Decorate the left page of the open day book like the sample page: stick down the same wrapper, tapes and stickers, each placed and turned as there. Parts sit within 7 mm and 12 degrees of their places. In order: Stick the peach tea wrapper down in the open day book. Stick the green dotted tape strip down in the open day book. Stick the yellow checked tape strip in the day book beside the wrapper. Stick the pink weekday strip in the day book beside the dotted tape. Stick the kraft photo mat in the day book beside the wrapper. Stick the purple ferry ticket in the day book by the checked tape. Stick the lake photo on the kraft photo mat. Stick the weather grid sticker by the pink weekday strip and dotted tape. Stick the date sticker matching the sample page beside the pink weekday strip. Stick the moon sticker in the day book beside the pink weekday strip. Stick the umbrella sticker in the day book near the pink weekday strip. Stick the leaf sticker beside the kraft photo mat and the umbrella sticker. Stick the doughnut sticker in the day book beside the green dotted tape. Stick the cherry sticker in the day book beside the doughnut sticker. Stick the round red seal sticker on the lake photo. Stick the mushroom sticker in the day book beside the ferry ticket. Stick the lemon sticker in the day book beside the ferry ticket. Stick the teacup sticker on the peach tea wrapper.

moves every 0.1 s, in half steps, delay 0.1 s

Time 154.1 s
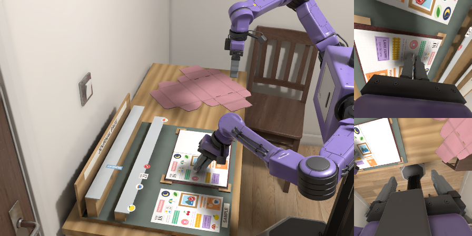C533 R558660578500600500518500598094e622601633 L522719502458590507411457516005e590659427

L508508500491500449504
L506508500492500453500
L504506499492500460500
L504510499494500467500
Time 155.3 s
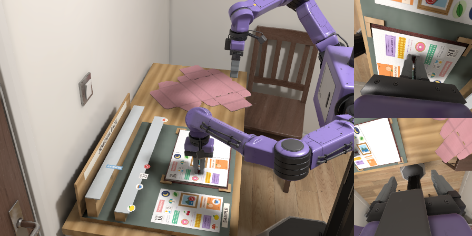C533 R559660578500600500518500598094e622601633 L524722502506600498402506518010e578657442

L501492498500500500506
L509492499
L514496496501500498500
L514502496
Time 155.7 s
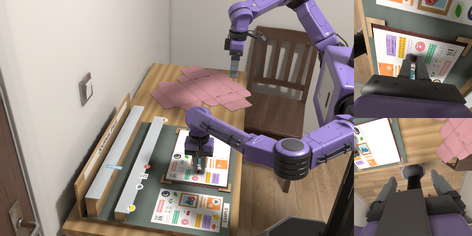C533 R558660578500600500518500598094e622601633 L525721502506600498402506518016e578656441

L507506498
L503510499
L500510500
hold
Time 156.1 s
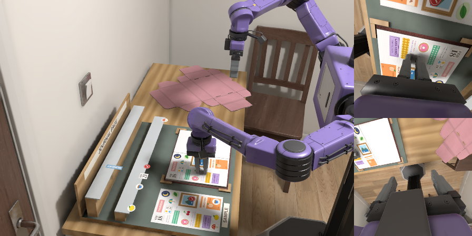C533 R558660578500600500518500598094e622601633 L526721501507600498402507518016e579657440

hold
L500494500
L500484500
L500484500
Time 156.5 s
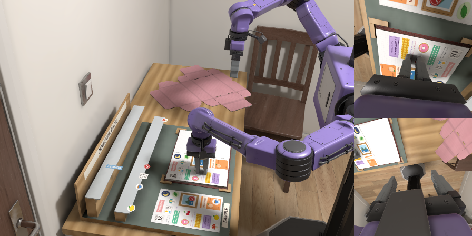C533 R558660578500600500518500598094e622601633 L526721501507600498402507518016e579657440

hold
L502496501
hold
hold
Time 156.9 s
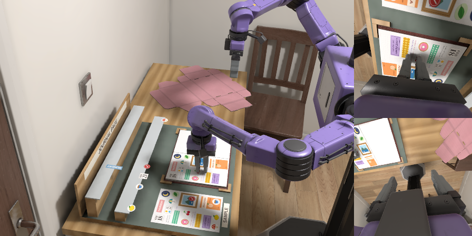C533 R558660578500600500518500598094e622601633 L526719501507600498402507518016e579656440

L488482498502500513503
L474466496506500529500
L454458492508500547500
L442464490511500558500
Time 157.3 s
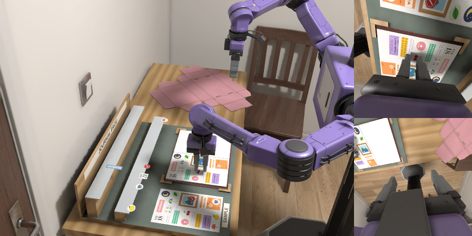C533 R558661578500600500518500598094e622601633 L524717501500600500402500518019e580655438

L430472489511500564500
L426480489513500567500
L423486491513500567500
L423492493513500567500
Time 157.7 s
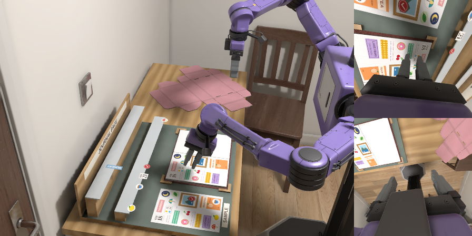C533 R558660578500600500518500598094e622601633 L513711499463593506409463517019e586656431

L423494493512500569500
L422498495512500569500
L421506496512500569500e514548494
L425512500511502564500
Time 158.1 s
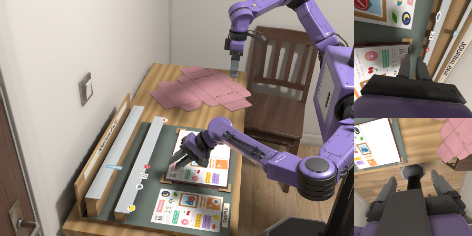C533 R558660578500600500518500598094e622601633 L499710498429569512432428513019e591661427

L432518502509502551500
L442518505507502538500
L450518507
L456514507
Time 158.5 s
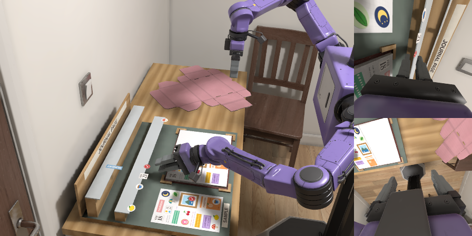C533 R558660578500600500518500598094e622601633 L486712498411542516459409508019e591669429

L465506506
L475500505
L487496502
hold
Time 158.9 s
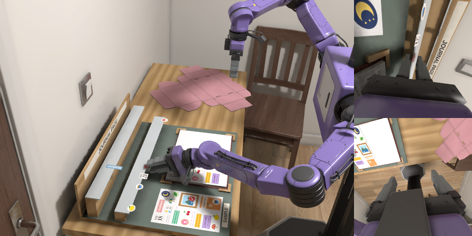C533 R558660578500600500518500598094e622601633 L480714499409538517462408508019e588672433

hold
hold
L500500500499500502481
hold
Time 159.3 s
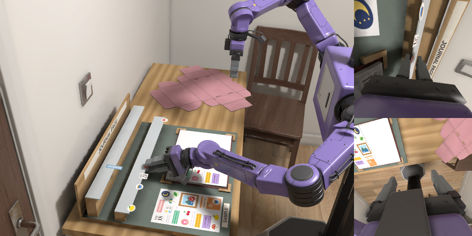C533 R558660578500600500518500598094e622601633 L479714499409538516462408508019e587671433

hold
L497496501
L499500502
L501492503501500498500
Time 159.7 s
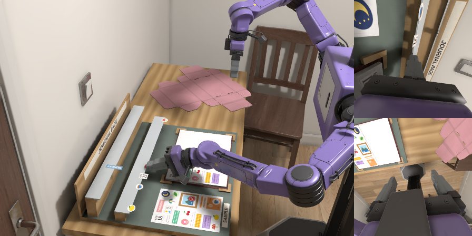C533 R558660578500600500518500598094e622601633 L479713499409537516463407508000e587672433

L508480502
L531470508500500494500
L562470515498500487500
L595478530496500474500
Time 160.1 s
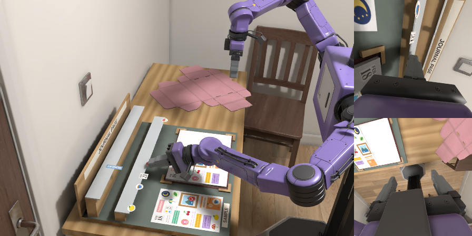C533 R558661578500600500518500598094e622601633 L482710500410540516461408508000e588670432

L618492543494500460500
L630504553490500451500
L633514556489500448500
L633524558489500448500
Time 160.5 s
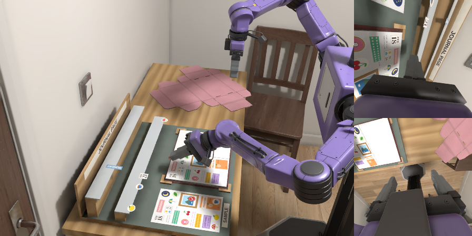C533 R558660578500600500518500598094e622601633 L502709507421560514441420511000e590664428

L629532557491500449500
L601536544492500460500
L568534530494500473500e483508520
L533524515498500487500
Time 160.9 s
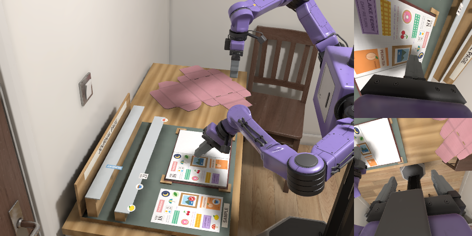C533 R558660578500600500518500598094e622601633 L523714516440580510422440515000e586661432

hold
hold
hold
hold
L500506500
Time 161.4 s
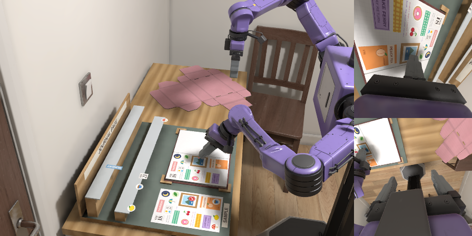C533 R558660578500600500518500598094e622601633 L526716517444582510419443515000e585662433

L500514500499500497500
L503518499497500482500
L504514499494500467510
L504508499491498455507
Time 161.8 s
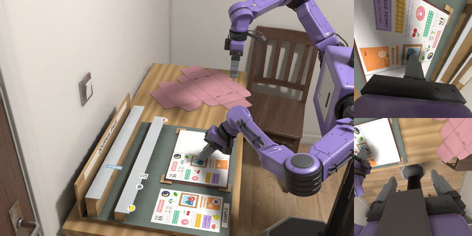C533 R558660578500600500518500598094e622601633 L526719517448585509416448516000e584663434

L506508500490500451505
L506506500491500449500
L504506499493500450500
L504506499492500453500
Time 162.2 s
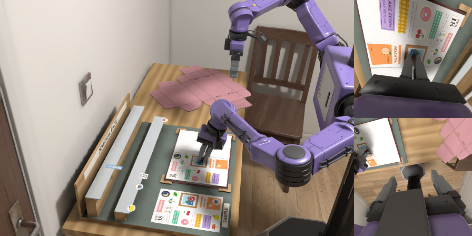C533 R558660578500600500518500598094e622601633 L527720517476597504405476518010e580660440

L504506501492500460500
L502508501494500467503
L502510501496500474500
L500510500
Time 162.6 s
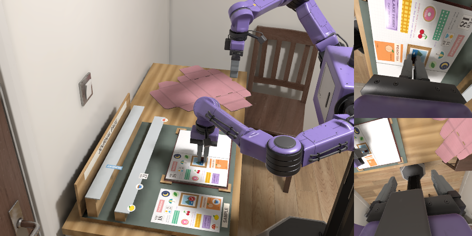C533 R558660578500600500518500598094e622601633 L528721517501600499402501518011e575659448

L500512500498500493500
hold
hold
L498502499
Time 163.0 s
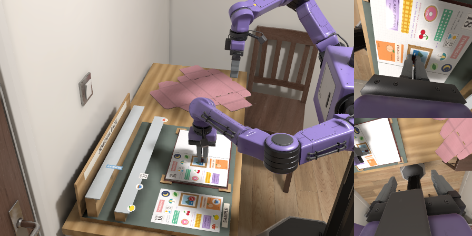C533 R559660578500600500518500598094e622601633 L528721517506600499402506518010e573659450

L498496499
L498494499
L500492500499500502506
L511494497500500500500
L522496496499500497500
